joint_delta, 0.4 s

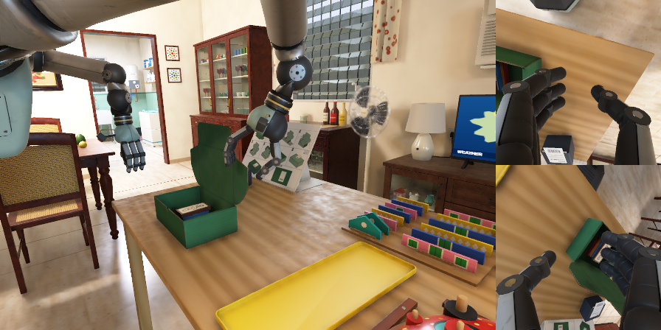R joints 110 48 -118 93 -72 41 11, 501 -241 242, -28 39 -88, -50 72 48, 60, tips 0 -40 145, 23 38 146, 0 38 147, -23 38 146. L joints 106 61 -116 120 -71 3 57, 447 281 170, 1 -9 -100, 1 100 -9, 34, tips 0 26 145, 23 -25 147, 0 -25 147, -23 -25 147. Torso joints 772. Base. Camera 42 -706 411, 68 69 -25, 70 -71 -4

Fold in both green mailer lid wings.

R499499497494500502494499t500500500i500500500m500500500r500500500 L499495500496500501502499t500500500i500500500m500501500r500501500 B483593417
